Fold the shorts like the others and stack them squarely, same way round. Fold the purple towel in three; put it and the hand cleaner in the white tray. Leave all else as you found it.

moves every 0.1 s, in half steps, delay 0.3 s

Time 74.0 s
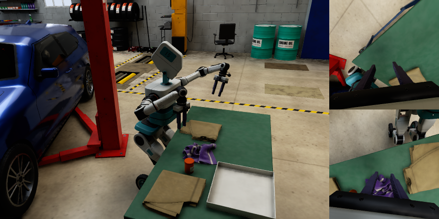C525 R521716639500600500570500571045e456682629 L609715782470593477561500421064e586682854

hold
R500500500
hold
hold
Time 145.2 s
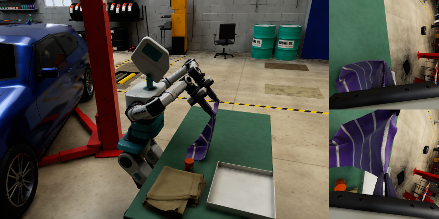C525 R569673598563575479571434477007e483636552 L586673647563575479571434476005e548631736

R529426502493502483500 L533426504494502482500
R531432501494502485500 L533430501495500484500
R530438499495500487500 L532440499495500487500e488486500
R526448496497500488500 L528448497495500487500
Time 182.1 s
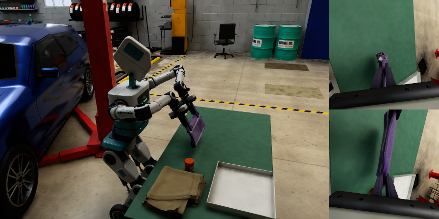C525 R536711618550585482580447471010e465650565 L553711665550585482580447471009e524647752

R501456495499500494500 L501456495499500494500
R501468495 L500468496
R501480497 L501480497498500497500
R500492500499500498500 L502492499
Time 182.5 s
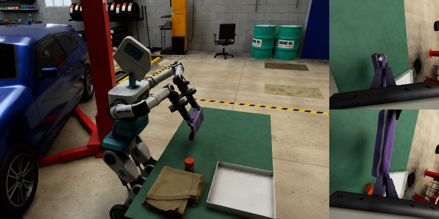C525 R538695616554582481577442472010e462644565 L555695663554582481577442472009e521640751

R500498500
hold
hold
hold
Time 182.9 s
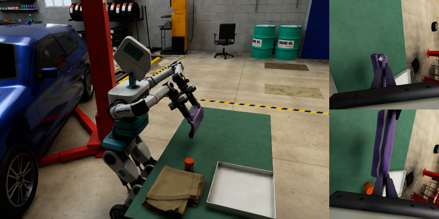C525 R537691616555581480576441472010e461642565 L555691663555581480576441472009e521639751

hold
B500500499
B500500494
B500500487
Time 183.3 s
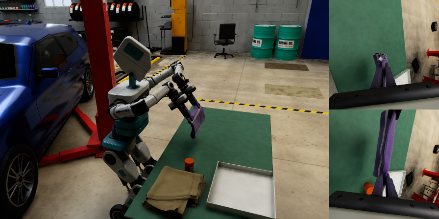C525 R538691616555581480576441472010e461642565 L555691663555581480576441472009e521639751

B500500480
B500500474
R499500498 L499498498 B500500468
B500500461
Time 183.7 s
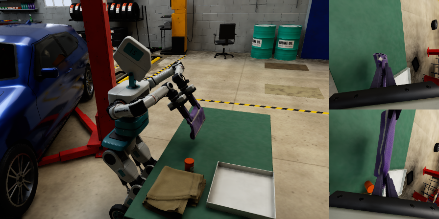C525 R536691612555581479575441470010e459642564 L554691659555581478575441470009e522639749

B500500455
R499500498500502500500 B500500449
L499500498502502499500 B500500444
B500500439
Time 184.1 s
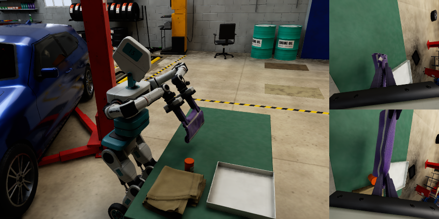C525 R528691600552581473572441463010e447642561 L551691645552581472572441463009e528639739

B500500435
L500500500500502500500 B500500431
B500500427
B500500424
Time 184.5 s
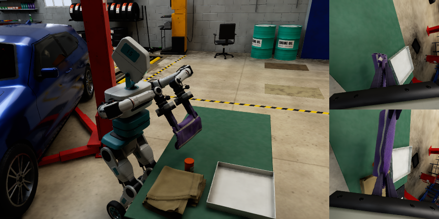C525 R511691582546581464564441450010e426642559 L542691622547581464563441450009e537639719

R499498498500502500500 B500500422
B500500420
R498500501 B500500419
B500500418
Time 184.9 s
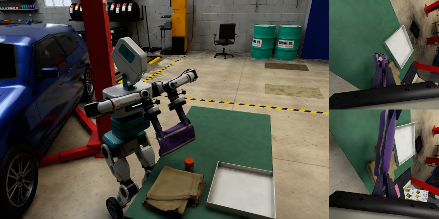C525 R486691565537581454550441437009e398642561 L525691596536581454550441437009e543639693

B500500418
B500500419
B500500420
B500500422
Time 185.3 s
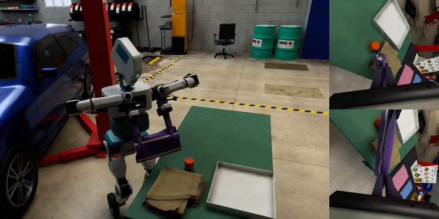C525 R455691552524581446533441426009e369642571 L501691572524581446533441426009e542639662

B500500424
B500500427
B500500430
B500500434
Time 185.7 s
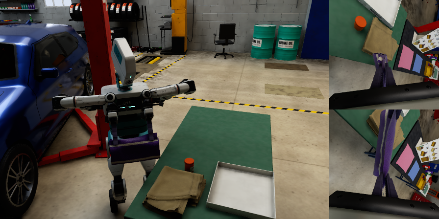C525 R426691548512581442516441421009e343642587 L475691558512581442516441421009e533639633

B500500439
B500500444
R502500499 B500500448
B500500454
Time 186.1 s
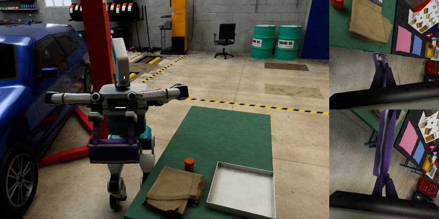C525 R394691551497581441496441419009e325642607 L444691549497581441496441419009e520639610

B500500460
B500500466
B500500473
L502500499 B500500480
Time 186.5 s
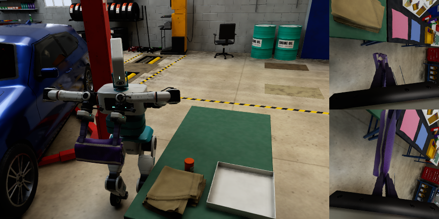C525 R376691556489581442485441421009e314642623 L425691547489581442485441421009e507639595

R502498499 B500500486
L503500501 B500500493
R502500499 B504500498
B514500501
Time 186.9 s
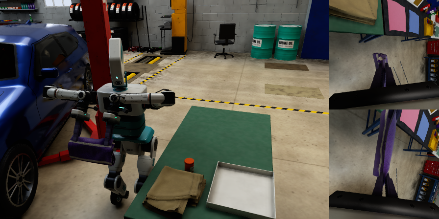C525 R365691561484581443478441422009e310642633 L414691547484581443478441422009e500639588

B527500501
L499502494502500499500 B539500500
L500502496 B549500500
B555500500
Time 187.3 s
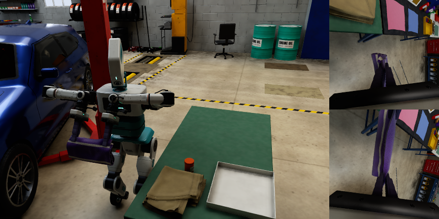C525 R364691558483581443477441423009e309642632 L412691544483580443477441423009e498639584

B559500500
B560500500
B558500500
B552500501
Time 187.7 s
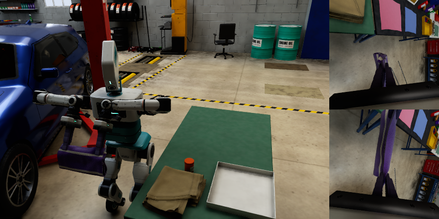C525 R359691539483581444477441422009e304642612 L407691525483581444478441422009e493639564

B543501501
B533500500
B521500500
hold
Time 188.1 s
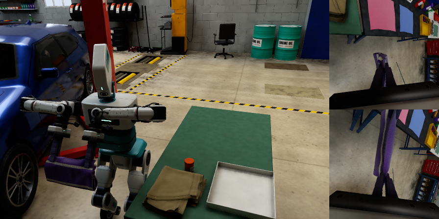C525 R352691513483581444477441422009e297642586 L400691499484581444478442422009e486639540

B501500503
B501500510
B503500517
B505500524
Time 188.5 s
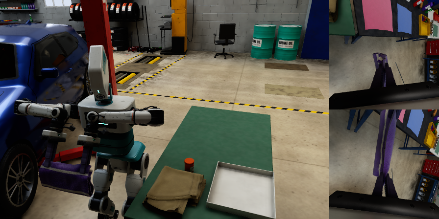C525 R350692503483581444477442422009e295642576 L398692489484581444478442422009e484639530

B507500531
B508500537
R502500499 L502500499 B509500543
R503500501500498500500 B511501549
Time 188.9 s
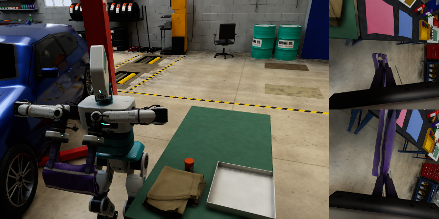C525 R355691500486581443481441421009e297642570 L404691489486581443481441421009e488639533

L503500501500498500500 B512501554
R502500499 B512501559
B513501564
B514501568
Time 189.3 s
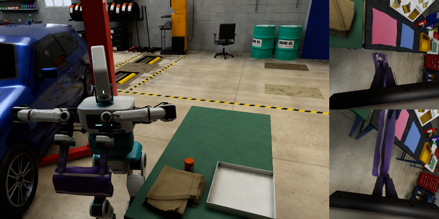C525 R374691489495581441493441419009e304642552 L424691485495581441493441419009e499639540

B515501572
B515501575
B516501577
B516501579
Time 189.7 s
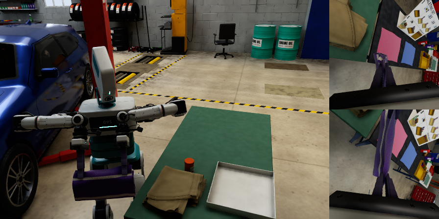C525 R402691479507581442510441420009e319642527 L451691486508581442510441420009e513639554

B516501581
R500500500498496501500 L501500502 B517501582
B517501582
B517501581
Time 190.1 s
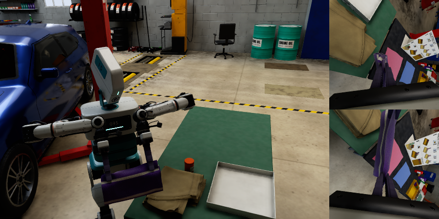C525 R436691475521581445529441424009e344642502 L482691493521581445529441424009e525639574

R501500502 B516501580
B516502578
R500498500500500500500 B516502576
B515501574
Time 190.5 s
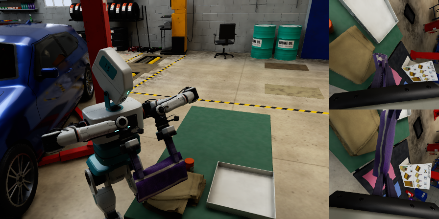C525 R472691480535581452548441435009e376642482 L512691509535581452547441434009e533639598

B514500570
R498500501 B513501566
B513501562
B512501557
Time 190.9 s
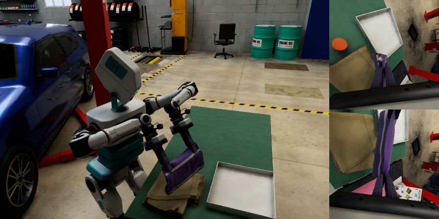C525 R503691492545581462561441448009e410642472 L535691530545581462561441447009e535639622

B511500552
L499498498 B509500546
R497500499 B508500540
B507500534
